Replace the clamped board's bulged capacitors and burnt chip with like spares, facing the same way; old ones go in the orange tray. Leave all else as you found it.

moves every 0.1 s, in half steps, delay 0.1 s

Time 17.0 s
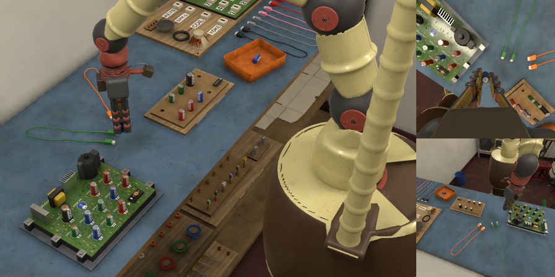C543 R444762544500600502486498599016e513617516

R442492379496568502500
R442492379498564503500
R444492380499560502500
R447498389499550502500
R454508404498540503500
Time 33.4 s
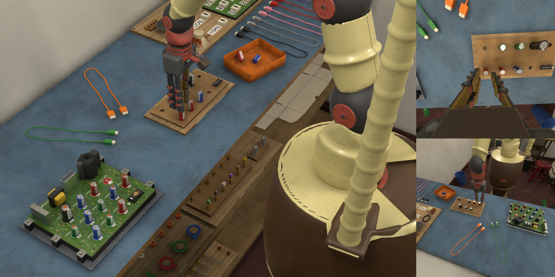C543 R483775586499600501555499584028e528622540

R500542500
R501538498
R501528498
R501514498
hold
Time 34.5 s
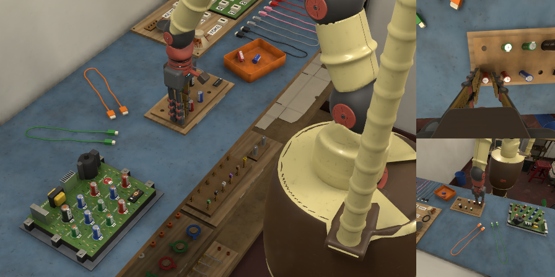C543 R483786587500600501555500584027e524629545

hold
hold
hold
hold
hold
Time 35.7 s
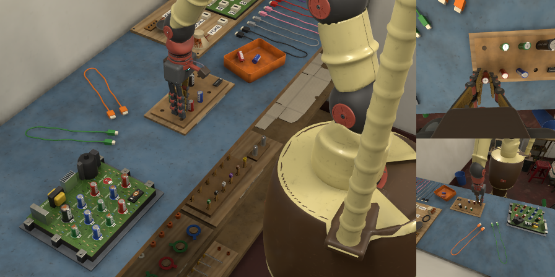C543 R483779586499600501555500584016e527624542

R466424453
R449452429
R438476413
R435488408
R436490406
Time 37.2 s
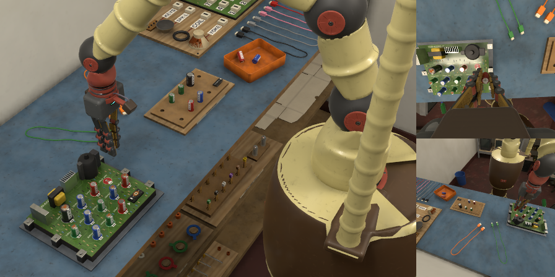C543 R440762525500600501555499583016e511617505

R492568487
R498560499
R503546502
R504536501
R504518501
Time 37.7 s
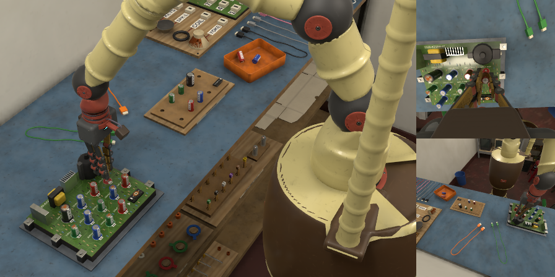C543 R436777521500600500555500584016e502626505

hold
R502496501
hold
hold
hold
R503496502
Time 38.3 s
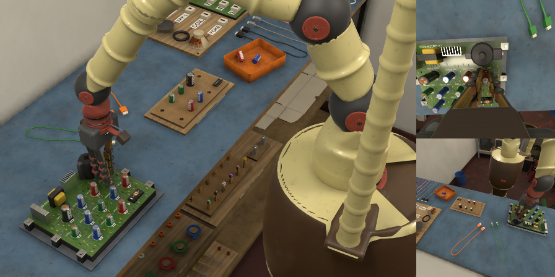C543 R437780521499600501555500584016e501628505

hold
R503496502
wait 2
R503500502
R502502504
R502504504
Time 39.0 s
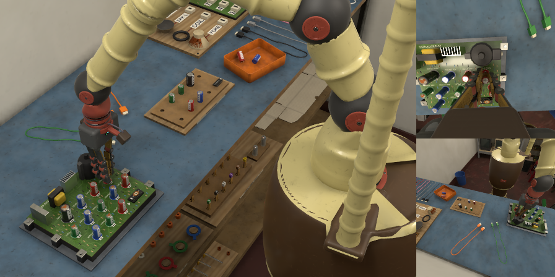C543 R437780521499600501555500584016e501628505

R502504501
R503504499
R503502499
R502502501
R502502501
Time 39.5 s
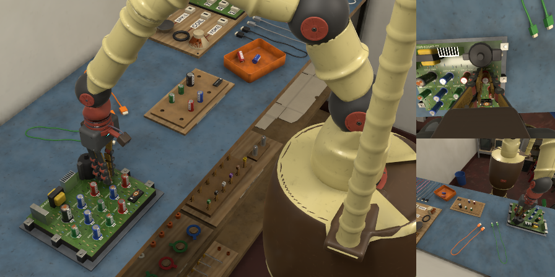C543 R437782521500600501555500584016e500629506

hold
hold
hold
R503504502
R504510501
R504516501
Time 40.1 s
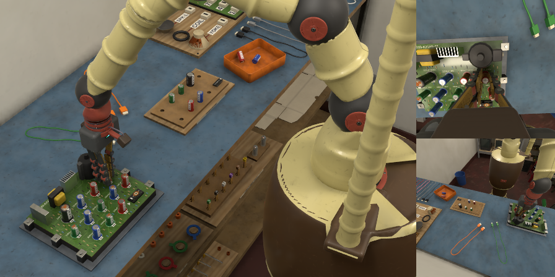C543 R437783521499600500555500584016e500630506

R504520501
hold
hold
R504508501
R503498502502500501512
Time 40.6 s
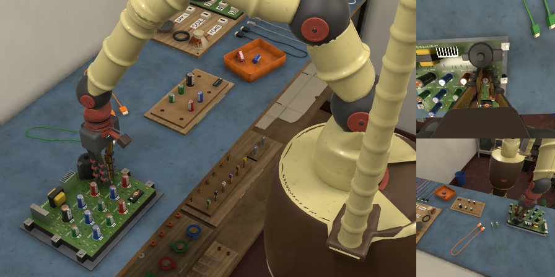C543 R437783521499600500555500584016e499631506

R503496502
hold
hold
hold
hold
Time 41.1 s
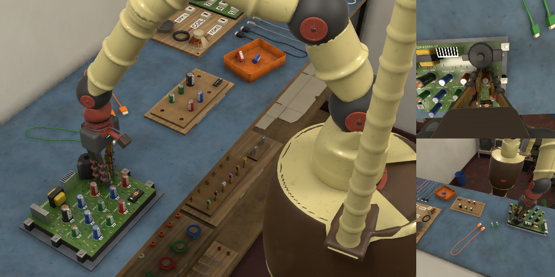C543 R437783522499600501555500583020e500630506

hold
Re481502504
R503492499
R503476499
R503454499
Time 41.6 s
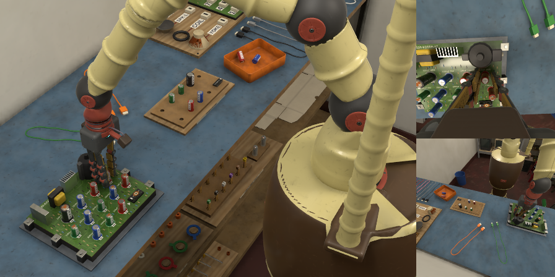C543 R437783521499600501555500583028e499629506

R506430499
R514422497
R537440491
R559470487
R561508485
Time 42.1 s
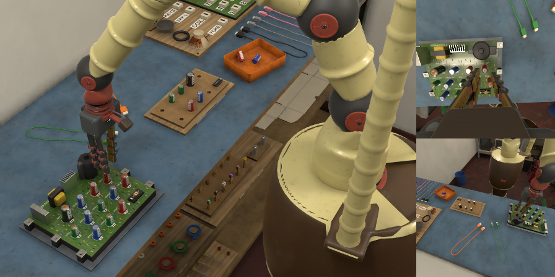C543 R440768520498600501555500584028e508619504

R546536490
R523556494
R508560498
R502552501
R504538501
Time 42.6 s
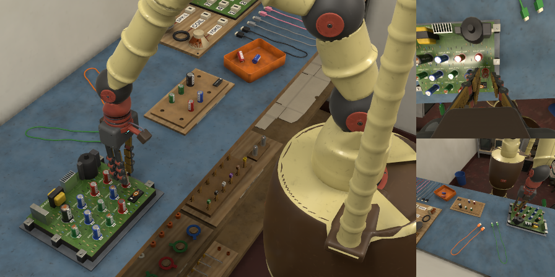C543 R449778518499600501555500583028e507621504

R504518501
hold
hold
R504496501500500500472
hold
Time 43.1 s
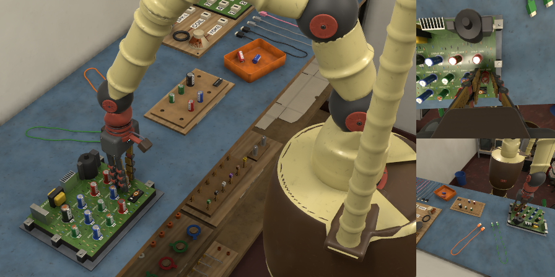C543 R449783518499600501555500583028e504625504

hold
hold
hold
hold
hold
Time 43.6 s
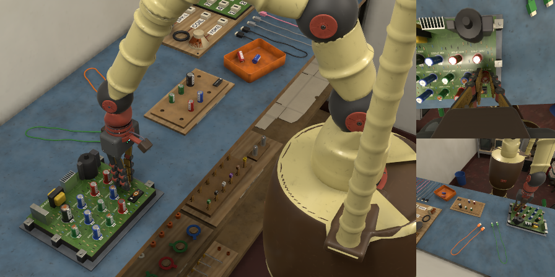C543 R449783518499600501555500584017e504625504

hold
hold
hold
R503486502
R503470502
R502444501
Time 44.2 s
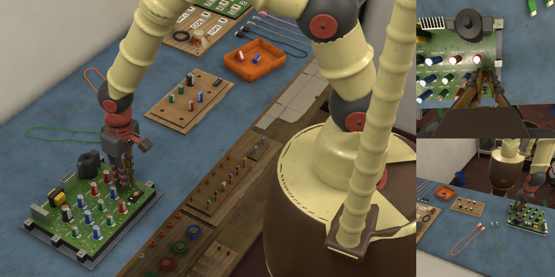C543 R449783518499600501555500584016e505624504

R502424501
R507412507
R514414522
R531438547498506499500
R548466576498512499500
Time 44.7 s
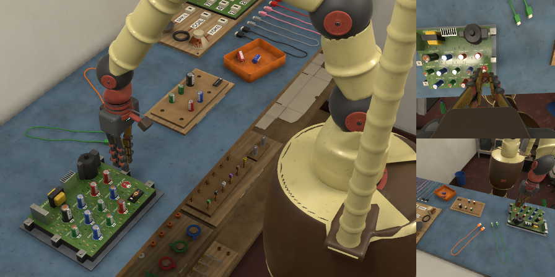C543 R450765520498600501555500584016e515613503

R561488599498516499500
R569498609500520500500
R571500613501522498500
R574500612501524498500
R572502611503526499500
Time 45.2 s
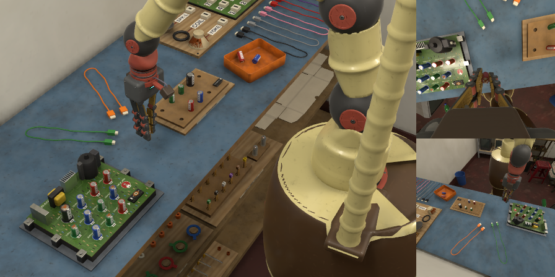C543 R465761544498600499567501575016e524609515

R574502612503528499500
R573502614503528499500
R573502614501530498500
R571502613501530498500
R571500613501530498500
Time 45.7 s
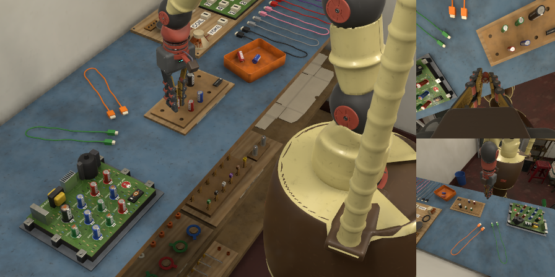C543 R483762574498600500583502556016e533611530

R571500613503532499500
R571500613503532499500
R571502613501532498500
R569502612501530498500
R569502612504530498500
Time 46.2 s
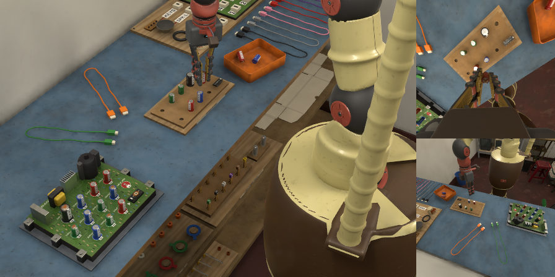C543 R501763603498600499595502532016e541615545

R569500612504530498500
R569502612503530499500
R569506612503528499500
R569510612503526499500
R569516612501526498500
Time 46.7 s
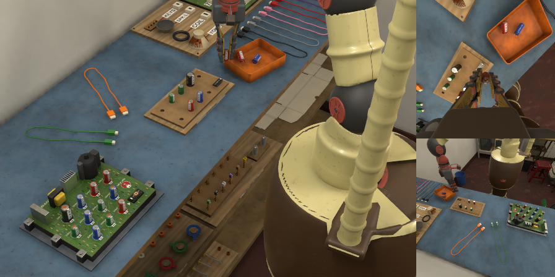C543 R518764633498600500600502506016e550624561

R569522609501524498500
R565526604503522499500
R557526591503518499500
R548524576503514499500
R535518552503508499500
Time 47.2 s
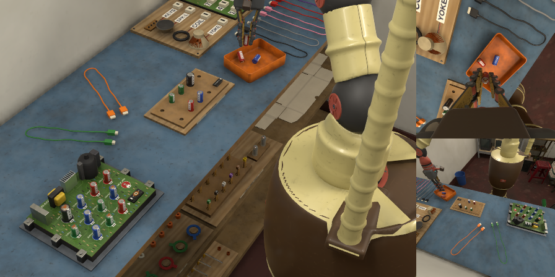C543 R535770661499600499599501486016e557640577

R521510533503504499500
R510502514503502499500
hold
hold
hold
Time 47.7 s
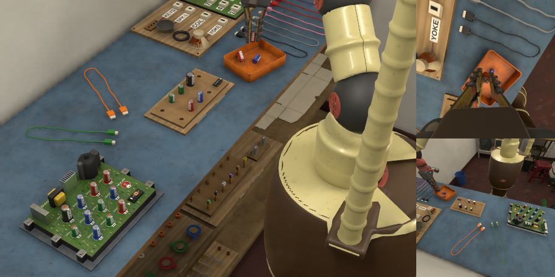C543 R540774669499600500598501482016e560646582

hold
hold
R501496496
R499496494
hold
hold
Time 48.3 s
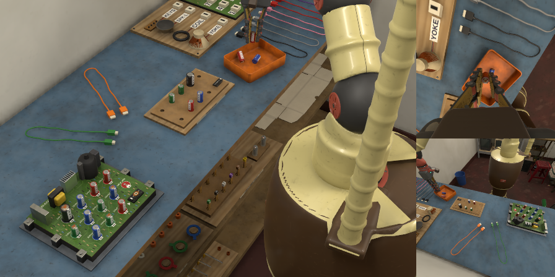C543 R540774669499600500598501482016e560646582

hold
R501498477
R500502454
R499506427
R497512416
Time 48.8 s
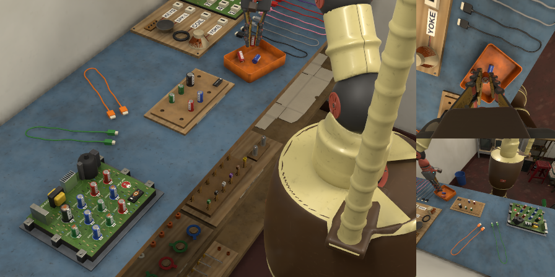C543 R540775661499600501598501482016e560641578

R498534428
R499552456
R501554481
R501540496500500500512
R501518498
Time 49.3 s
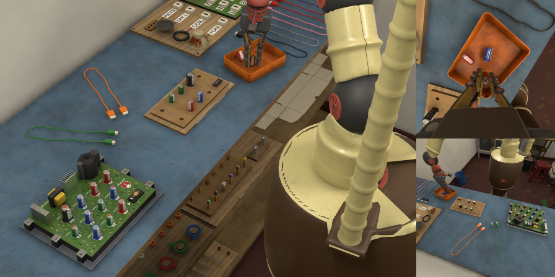C543 R540787651499600500598501482016e558643578

hold
hold
hold
hold
hold
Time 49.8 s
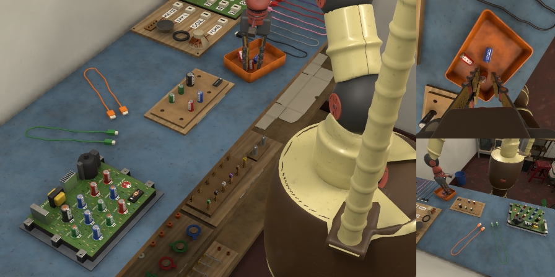C543 R540787651499600500598501482028e558643578

Re497500508
hold
hold
hold
R502476497
